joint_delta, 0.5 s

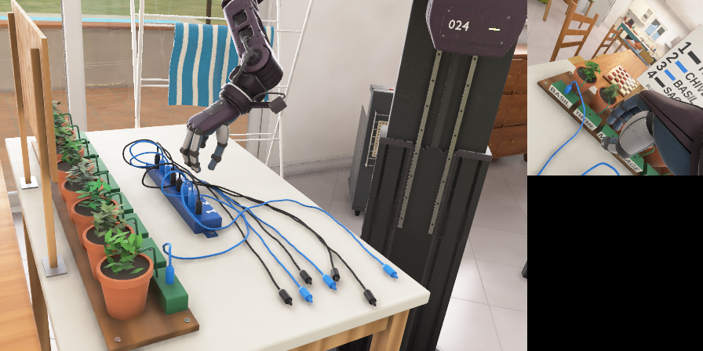R joints -16 80 -21 116 13 -60 100, 375 -429 181, 8 -7 -99, 75 -65 11, 18, tips 13 24 104, 20 55 105, 5 55 106, -8 34 55, -17 33 50. Torso joints 817. Base. Camera 1164 -142 536, -89 -20 -40, -26 96 9

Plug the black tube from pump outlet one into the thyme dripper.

R369545536615481373782501t500500500i500500500m500500500r500500500l500500500
